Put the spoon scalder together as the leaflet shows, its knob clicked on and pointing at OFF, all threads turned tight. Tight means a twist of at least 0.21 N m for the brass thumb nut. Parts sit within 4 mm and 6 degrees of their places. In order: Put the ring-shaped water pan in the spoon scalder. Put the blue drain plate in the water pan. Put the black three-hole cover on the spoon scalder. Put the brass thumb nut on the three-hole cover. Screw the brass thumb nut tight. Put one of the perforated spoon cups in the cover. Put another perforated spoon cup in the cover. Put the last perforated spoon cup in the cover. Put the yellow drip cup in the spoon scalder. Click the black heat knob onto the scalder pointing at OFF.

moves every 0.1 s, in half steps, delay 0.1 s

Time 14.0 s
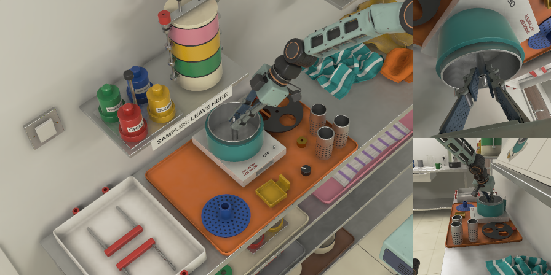C552 R492840525439578486520499402017e597731503

hold
hold
hold
hold
hold
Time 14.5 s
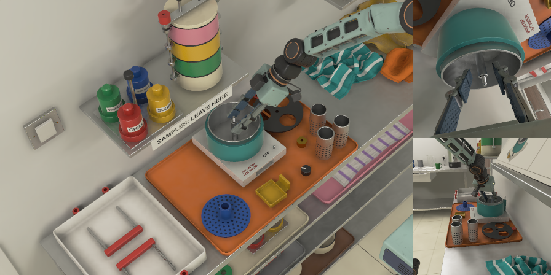C552 R492840525439578487520499402053e597731503

hold
R507494500
R513484502
R525468505
R534458504
R532456485501494498500
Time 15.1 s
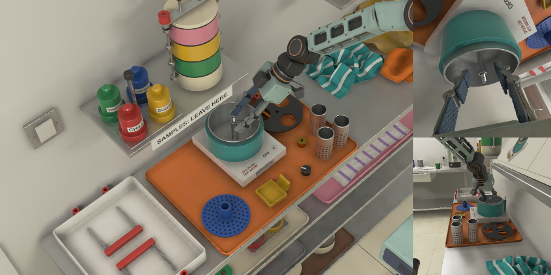C552 R495837525439578487520499402053e600729502

R521462459505488496500
R508474428508482496500
R499486405509476494500
R490502397507472493500
R483516397504472491500
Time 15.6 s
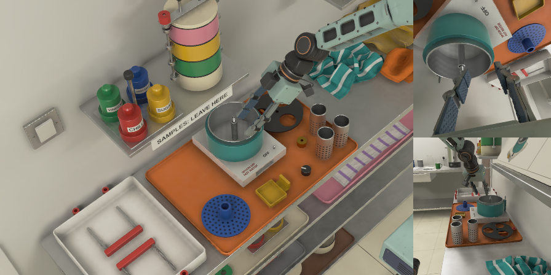C552 R500828511443580483532503405053e603718494

R478530398501472491500
R476540404501472491500
R474550410500474493500
R471556415499474494500
R473556426499478494500
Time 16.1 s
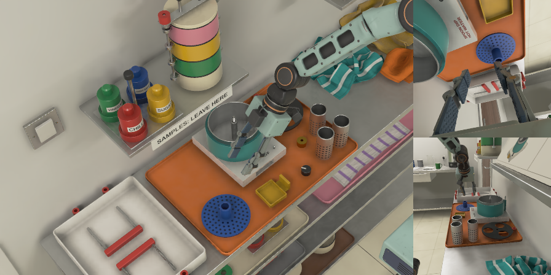C552 R494837485455585472556502417053e590718491

R477552441499484494500
R481540460499490497500
R486528481
R495514494
hold
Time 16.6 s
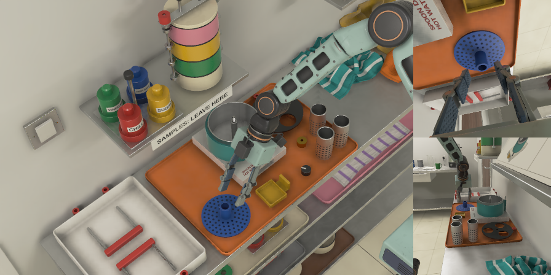C552 R488849471462586466567500425053e577726492

hold
hold
R493510495498500499500
R487520494
R483532489
